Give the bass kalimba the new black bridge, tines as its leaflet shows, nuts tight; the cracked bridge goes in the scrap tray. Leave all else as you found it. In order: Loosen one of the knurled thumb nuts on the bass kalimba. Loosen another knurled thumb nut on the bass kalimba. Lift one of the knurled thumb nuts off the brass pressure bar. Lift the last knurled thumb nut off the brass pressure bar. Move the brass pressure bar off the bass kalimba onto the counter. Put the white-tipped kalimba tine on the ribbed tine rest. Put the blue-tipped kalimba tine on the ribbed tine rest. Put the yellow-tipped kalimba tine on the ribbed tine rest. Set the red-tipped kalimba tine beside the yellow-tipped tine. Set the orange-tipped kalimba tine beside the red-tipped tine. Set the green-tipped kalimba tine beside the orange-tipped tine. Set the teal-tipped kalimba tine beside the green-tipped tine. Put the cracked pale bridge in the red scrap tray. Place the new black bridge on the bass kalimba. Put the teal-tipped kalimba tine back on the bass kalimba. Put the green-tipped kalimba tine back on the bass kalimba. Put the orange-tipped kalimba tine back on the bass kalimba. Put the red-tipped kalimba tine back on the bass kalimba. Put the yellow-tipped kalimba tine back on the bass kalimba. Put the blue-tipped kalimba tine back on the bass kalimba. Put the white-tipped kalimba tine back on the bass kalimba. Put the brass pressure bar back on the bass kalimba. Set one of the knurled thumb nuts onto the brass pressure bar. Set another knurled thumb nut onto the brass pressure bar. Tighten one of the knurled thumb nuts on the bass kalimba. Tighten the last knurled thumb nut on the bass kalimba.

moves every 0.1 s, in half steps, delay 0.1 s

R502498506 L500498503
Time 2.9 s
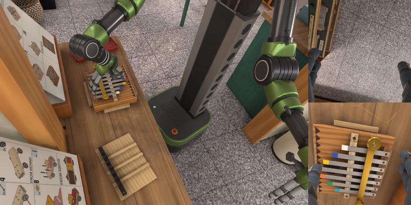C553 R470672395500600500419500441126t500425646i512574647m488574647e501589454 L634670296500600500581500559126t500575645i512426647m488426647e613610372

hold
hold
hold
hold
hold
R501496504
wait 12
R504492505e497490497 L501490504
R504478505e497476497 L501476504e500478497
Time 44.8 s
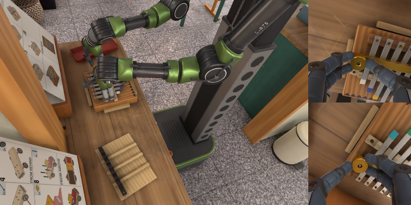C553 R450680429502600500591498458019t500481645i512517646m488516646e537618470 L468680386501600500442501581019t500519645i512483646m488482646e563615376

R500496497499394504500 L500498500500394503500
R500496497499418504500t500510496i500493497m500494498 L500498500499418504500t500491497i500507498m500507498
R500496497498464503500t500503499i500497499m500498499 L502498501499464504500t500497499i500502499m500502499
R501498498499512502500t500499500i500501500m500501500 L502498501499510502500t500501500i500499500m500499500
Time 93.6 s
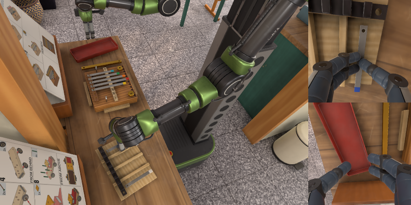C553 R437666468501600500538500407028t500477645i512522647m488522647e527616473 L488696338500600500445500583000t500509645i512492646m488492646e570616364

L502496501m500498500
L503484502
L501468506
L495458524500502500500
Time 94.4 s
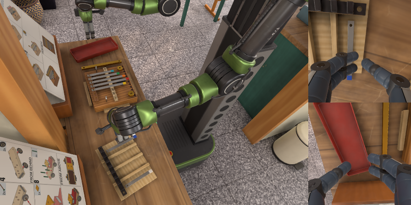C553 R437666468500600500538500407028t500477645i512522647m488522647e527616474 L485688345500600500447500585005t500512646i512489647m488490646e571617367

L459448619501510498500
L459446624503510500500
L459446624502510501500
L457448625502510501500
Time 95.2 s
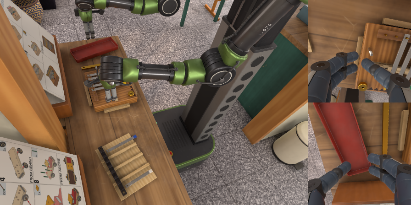C553 R437666468500600500538500407028t500477645i512522647m488522647e527616473 L471674383500600500457500590005t500512646i512489647m488490646e566616374

L464512605500508500500
L474516583502506501500
L482514559502506501500
L491508536
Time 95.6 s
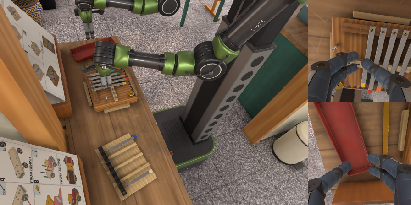C553 R437666468501600500538500407028t500477645i512522647m488522647e527616473 L465676399500600500461500592005t500512646i512489647m488490646e559614379

hold
hold
hold
hold
hold
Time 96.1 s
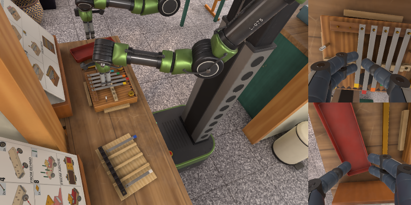C553 R437666468501600500538500407028t500477645i512522647m488522647e527616474 L464677403500600500462500593005t500512646i512489647m488490646e557613380

hold
L502498497
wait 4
L503510500
L503522500
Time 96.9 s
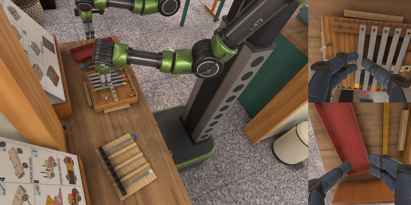C553 R437666468501600500538500407028t500477645i512522647m488522647e527616474 L464677402500600500462500593005t500512646i512489647m488490646e557613380

L503532500
L503534500
L503532500
L503528500
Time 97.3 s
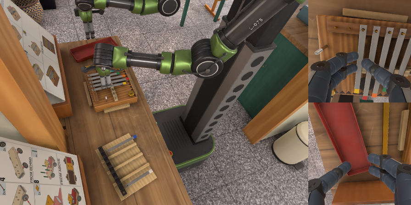C553 R437666468501600500538500407028t500477645i512522647m488522647e527616474 L464681402500600500462500593005t500512646i512489647m488490646e557613380

hold
hold
hold
L503500500t500495500i500504500m500504500
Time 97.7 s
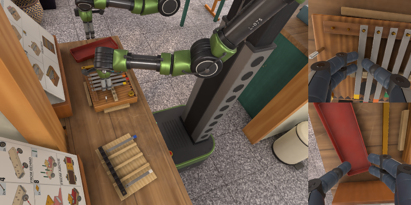C553 R437666468501600500538500407028t500477645i512522647m488522647e527616473 L464684402500600500462500593005t500512646i512489647m488490646e556612380

Lt500494500i500505500m500505500
Li500505500
Lt500497499i500502499m500501499
Lt500494497i500505498m500504498
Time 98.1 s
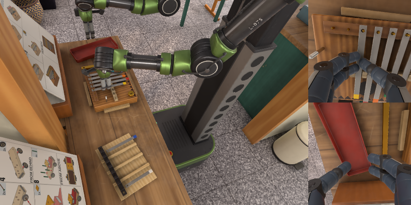C553 R437666468500600500538500407028t500477645i512522647m488522647e527616473 L464684402500600500462500593000t500506646i512493647m488493646e556612380

Lt500491496i500508497m500507497
Lt500490495i500509497m500508497
hold
hold
L503492500
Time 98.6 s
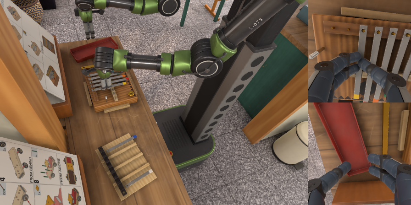C553 R437666468500600500538500407028t500477645i512522647m488522647e527616474 L464684402500600500462500593000t500506645i512494647m488494646e556612380

L503480500
L502466497
L503454492
L512452474500498500500
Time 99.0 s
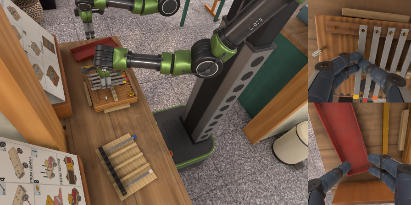C553 R437666468501600500538500407028t500477645i512522647m488522647e527616474 L464681402500600500462500593000t500506645i512493647m488493647e557613380

L520454450500494500500
L531464418500492500500
L540474392498490499500
L544492376500488497500
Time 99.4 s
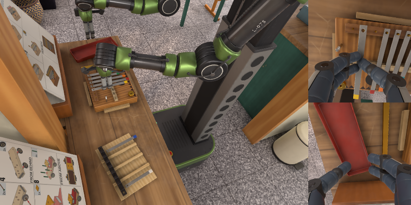C553 R437666468501600500538500407028t500477645i512522647m488522647e527616474 L468674392500600500459500591000t500506645i512493647m488493647e562615377

L547508368498488499500
L547530368500486500500
L547544368500488500500
L546554370500488500500
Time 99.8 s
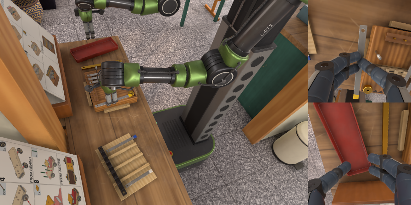C553 R437666468501600500538500407028t500477645i512522647m488522647e527616474 L474676374500600500453500589000t500506645i512493647m488493647e567616374

L545558372498488499500
L545558379498488499500
L541556386498488499500
L533550408
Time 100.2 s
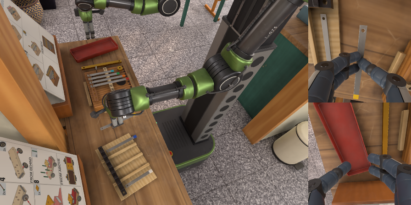C553 R437666468500600500538500407028t500477645i512522647m488522647e527616474 L482687352500600501447500585000t500506645i512493647m488493647e570617368

L527548430499494502500
L516544457
L509540477
L504526491
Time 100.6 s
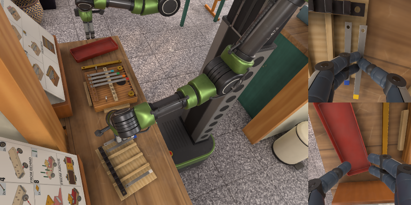C553 R437666468500600500538500407028t500477645i512522647m488522647e527616474 L485694343500600501445499584000t500506645i512493647m488493647e569616365

hold
hold
hold
hold
hold
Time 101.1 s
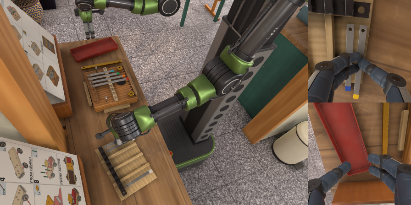C553 R437666468501600500538500407028t500477645i512522647m488522647e527616473 L485696342500600500445500583000t500506645i512493647m488493647e569616365

hold
L502500504
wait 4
Lt500492496i500507496m500507497
Lt500497498i500503498m500503498
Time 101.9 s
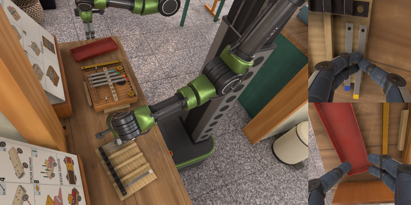C553 R437666468500600500538500407028t500477645i512522647m488522647e527616473 L485696343500600500445500583000t500506645i512493647m488493647e569616365

Lt500503500i500498499m500498500
Lt500505500i500496500m500496500
Lt500506500i500495500
Li500497500
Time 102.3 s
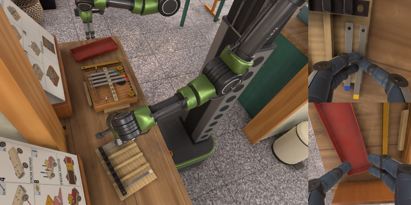C553 R437666468500600500538500407028t500477645i512522647m488522647e527616474 L485696343500600500445500583001t500509645i512491646m488491646e569616365

L502490501t500502500i500499500
L500474503
L498462513
L491454533500502500500
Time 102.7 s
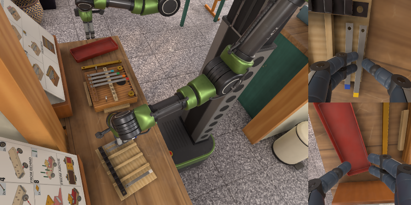C553 R437666468500600500538500407028t500477645i512522647m488522647e527616474 L485694343500600500445500583005t500512645i512489646m488489647e569616365

L482450559500504500500
L473446584500508500500
L466444604500510500500
L463442614500510500500
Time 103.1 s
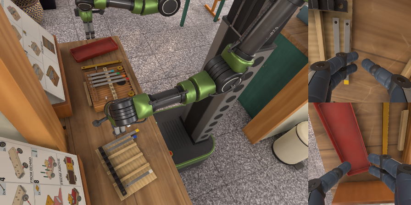C553 R437666468500600500538500407028t500477645i512522647m488522647e527616474 L482687352500600500447500585005t500512645i512489646m488489647e571617368

L461442620500510500500
L461440623501510498500
L460446625503510500500
L459458629503510500500
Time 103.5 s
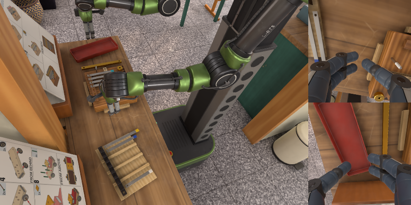C553 R437666468501600500538500407028t500477645i512522647m488522647e527616473 L475678370500600499452501588005t500512645i512489646m488489647e569616372

L458474631502510501500
L457490632502512501500
L459502626500512500500
L465512615502510501500
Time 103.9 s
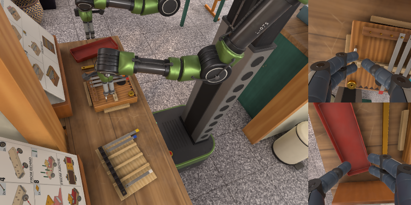C553 R437666468500600500538500407028t500477645i512522647m488522647e527616473 L468674391500600500457500590005t500512645i512489646m488489647e563615376

L470514597502508501500
L478512573502506501500
L487506548
L494502525
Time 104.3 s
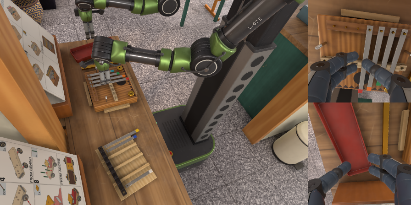C553 R437666468501600500538500407028t500477645i512522647m488522647e527616473 L463676406501600500461500592005t500512645i512489646m488489647e556612381

hold
hold
hold
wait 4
L504498498
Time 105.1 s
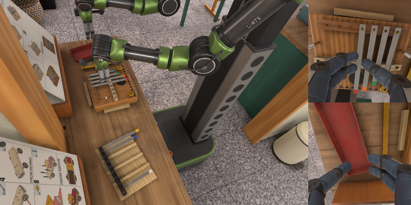C553 R437666468501600500538500407028t500477645i512522647m488522647e527616474 L462677408500600500462500592005t500512645i512489646m488489647e555612382

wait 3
L501510498
L501522498500502500500
L501532498
L503534500
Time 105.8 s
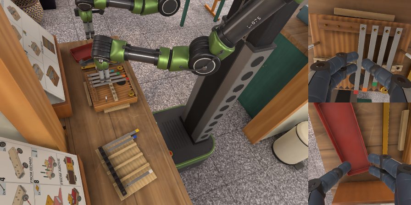C553 R437666468501600500538500407028t500477645i512522647m488522647e527616474 L462678408500600500462500592005t500512645i512489646m488489647e555611382

L503532500
L503528500499500502500
L503518500
hold
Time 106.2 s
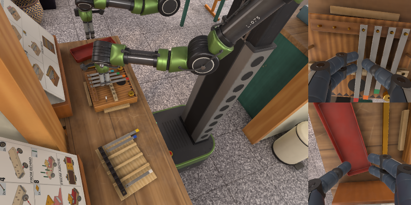C553 R437666468501600500538500407028t500477645i512522647m488522647e527616473 L462683408501600500462500593005t500512645i512489646m488489647e554611382

hold
Lt500497500i500504500m500504500
Lt500496500m500505500
Li500505500m500505500
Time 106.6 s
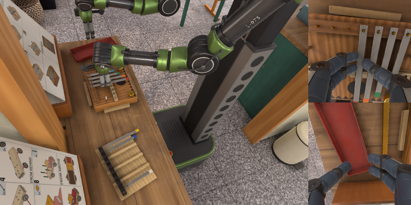C553 R437666468501600500538500407028t500477645i512522647m488522647e527616474 L462684408500600500462500593005t500512645i512490646m488490647e553611382

Lt500496501i500504500m500504500
Lt500496501
Lt500497499i500503499m500504499
Lt500494496i500506497m500507497
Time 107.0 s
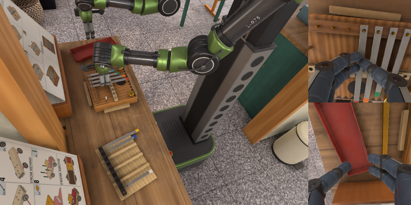C553 R437666468501600500538500407028t500477645i512522647m488522647e527616474 L462684408500600500462500593000t500507646i512494647m488494647e553611382

Lt500491495i500508496m500509496
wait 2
L503492500
L503480500
L501466498
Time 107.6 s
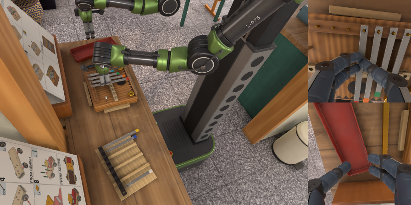C553 R437666468501600500538500407028t500477645i512522647m488522647e527616474 L462684408500600500462500593000t500508645i512495646m488495647e554611382

L505456494
L511456476
L522460454
L533466425
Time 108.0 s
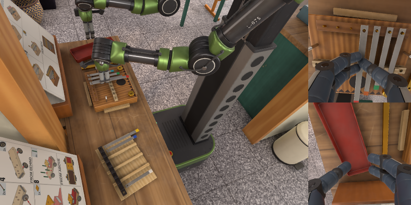C553 R437666468501600500538500407028t500477645i512522647m488522647e527616474 L463679407500600500462500593000t500508645i512495646m488495647e555612382

L544472400
L549480382
L554492373
L554514373
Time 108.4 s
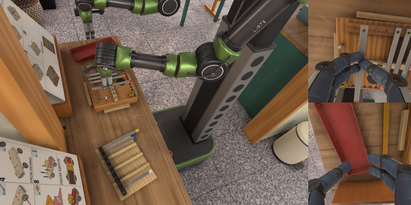C553 R437666468501600500538500407028t500477645i512522647m488522647e527616474 L468674394500600500462500593000t500508645i512495646m488495647e562614377

L552536379
L550556385
L548570388
L546574394
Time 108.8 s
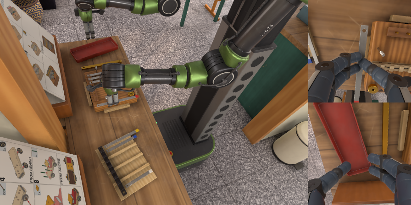C553 R437666468501600500538500407028t500477645i512522647m488522647e527616474 L476678374500600500462500593000t500508645i512495646m488495647e568616373

L542572402
L535564422
L527558443
L517548467
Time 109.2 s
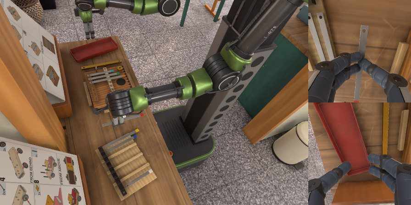C553 R437666468500600500538500407028t500477645i512522647m488522647e527616474 L483691357500600500462500593000t500508645i512495646m488495647e569616369

L510542483
L503526492
L502514497
hold
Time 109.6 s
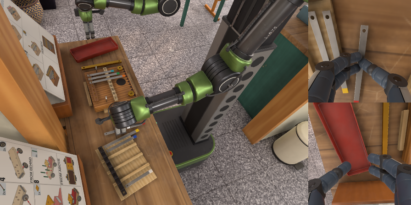C553 R437666468500600500538500407028t500477645i512522647m488522647e527616474 L484697354500600500462500593000t500508645i512495646m488495647e568616368

hold
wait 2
Lt500494497i500505498m500505498
Lt500499499i500499499m500499499
Lt500503500i500495500m500495500
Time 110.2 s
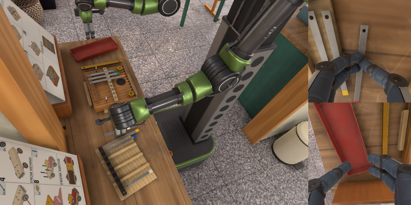C553 R437666468500600500538500407028t500477645i512522647m488522647e527616473 L484698354500600500462500593000t500508645i512495646m488495647e568616368

Lt500504500i500494500m500494500
hold
L502496501i500498500
L502484501m500499500
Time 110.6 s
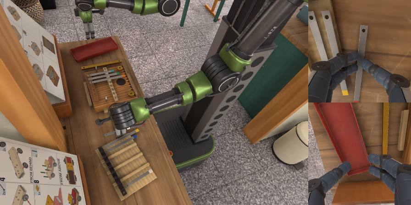C553 R437666468501600500538500407028t500477645i512522647m488522647e527616473 L484698354500600500462500593004t500511645i512490646m488490647e568616368

L501468506
L495454521
L486444539
L475436564
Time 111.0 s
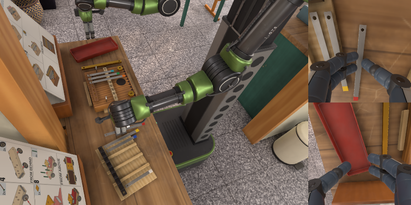C553 R437666468501600500538500407028t500477645i512522647m488522647e527616474 L484693355500600500462500593005t500512645i512490646m488489647e570616369

L468430583
L464426595
L462424601
L460430605
